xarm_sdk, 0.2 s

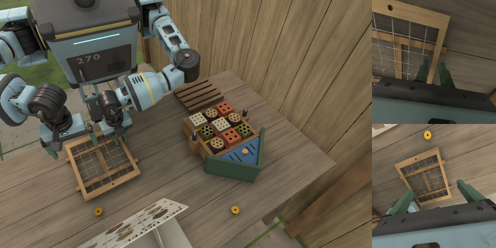R 516 -183 1000, 0 0 -100, 0 -100 0, 110. L 423 -39 842, 1 0 -100, -10 99 0, 27. Base. Camera 1045 -68 1651, -56 29 -77, 43 90 2
right.set_servo_cartesian([516.3, -183.3, 999.6, 180.0, 0.2, 0.0])
right.set_gripper_position(850)
left.set_servo_cartesian([422.9, -38.5, 841.9, 179.9, 0.3, -174.2])
left.set_gripper_position(210)
base.move(0.0, 0.0, 0.0)

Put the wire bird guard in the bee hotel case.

right.set_servo_cartesian([516.3, -183.3, 999.7, 180.0, 0.2, 0.0])
left.set_servo_cartesian([423.2, -38.4, 828.4, 180.0, 0.0, -174.1])
base.move(0.1, 0.0, 0.0)
